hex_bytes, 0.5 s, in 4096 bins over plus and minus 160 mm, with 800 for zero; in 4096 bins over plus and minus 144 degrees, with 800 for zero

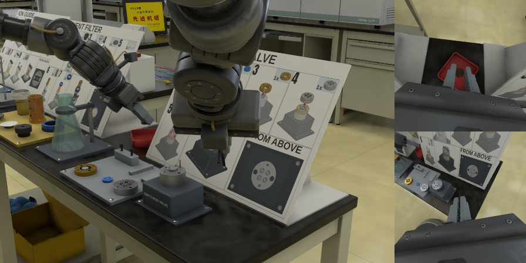R 37 245 676, 11 71 70, 99 0 -15, 3. L -129 357 1174, 54 76 37, 57 0 -82, 21. Base. Camera 423, 0 32 95, 100 0 0

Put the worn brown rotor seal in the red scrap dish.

800800800800800800FFC7B17F98B3800800800E89800800800
